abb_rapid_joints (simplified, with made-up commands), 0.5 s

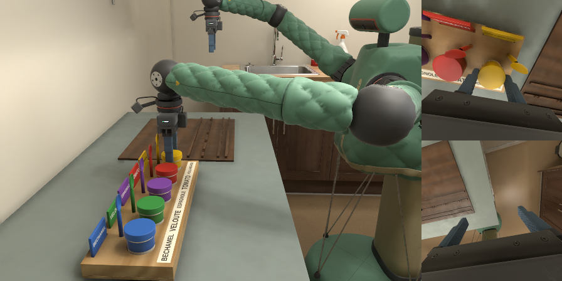R joints 133 46 -109 103 -60 97 -127, 703 -231 294, 0 0 -100, 0 -100 0, 110. L joints 112 65 -105 98 99 -93 32, 770 486 77, 0 0 -100, 0 -100 0, 56. Torso joints 477. Base. Camera 595 1368 429, 7 -94 -34, -100 -7 -1
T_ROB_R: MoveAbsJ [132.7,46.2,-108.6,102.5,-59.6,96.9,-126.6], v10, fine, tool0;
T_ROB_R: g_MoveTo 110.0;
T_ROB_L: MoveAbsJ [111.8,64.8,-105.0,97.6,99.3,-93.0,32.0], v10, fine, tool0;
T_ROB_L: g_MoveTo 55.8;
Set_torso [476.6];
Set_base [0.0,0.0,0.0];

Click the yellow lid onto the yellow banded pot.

T_ROB_L: MoveAbsJ [111.6,64.9,-105.0,97.7,99.2,-92.9,32.0], v10, fine, tool0;
T_ROB_L: g_MoveTo 65.9;
